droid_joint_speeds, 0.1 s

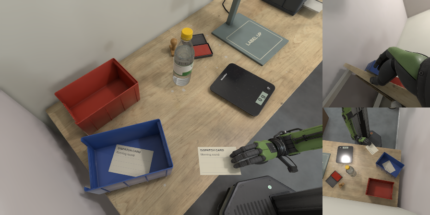R joints -13 12 35 83 12, 323 -251 8, 92 9 -39, 39 3 92, 32, tips 15 23 125, 21 70 125, 4 70 126, -13 71 122. Torso joints 924. Camera 590 -147 671, -8 -48 -87, -98 19 -1

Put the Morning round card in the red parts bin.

[0.05, -0.01, -0.10, 0.07, -0.02, 0.67, 0.000, 0.000, 0.000, 0.000, 0.000, 0.000, 0.000, 0.000, 0.000, 0.000, 0.000, 0.000, 0.000]
